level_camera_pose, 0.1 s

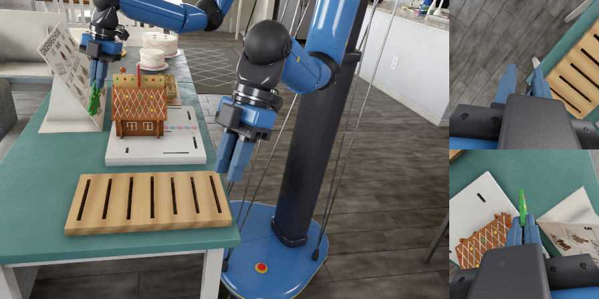R -321 342 899, -18 98 -10, -97 -15 20, 7. L 38 332 500, -19 94 -28, -63 10 77, 26. Base. Camera 549, 5 50 86, 100 -9 0
R420585475482598490403485520007 L510583375481594472437510577026 B500500500

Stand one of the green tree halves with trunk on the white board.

R426592465488599489401489505008
